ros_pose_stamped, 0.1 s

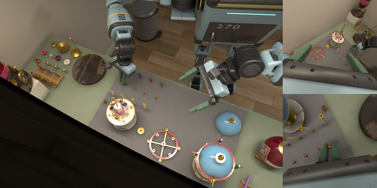R 292 -521 72, 28 -19 -94, -56 -83 0, 10. L 477 -208 367, 26 -72 -64, -94 -34 0, 110. Base. Camera 791 -258 1051, -39 -14 -91, -14 99 -9
right_pose: {position: {x: 0.2920, y: -0.5205, z: 0.0724}, orientation: {x: 0.942, y: -0.290, z: 0.164, w: 0.051}}
right_gripper: {position: 0.0103}
left_pose: {position: {x: 0.4768, y: -0.2076, z: 0.3669}, orientation: {x: 0.739, y: -0.522, z: 0.349, w: 0.243}}
left_gripper: {position: 0.1100}
base: {forward: 0.0000, left: 0.0000, turn_left: 0.000}

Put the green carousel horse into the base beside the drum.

right_pose: {position: {x: 0.2920, y: -0.5205, z: 0.0824}, orientation: {x: 0.942, y: -0.290, z: 0.164, w: 0.050}}
right_gripper: {position: 0.0082}
base: {forward: -0.0002, left: 0.0001, turn_left: 0.000}
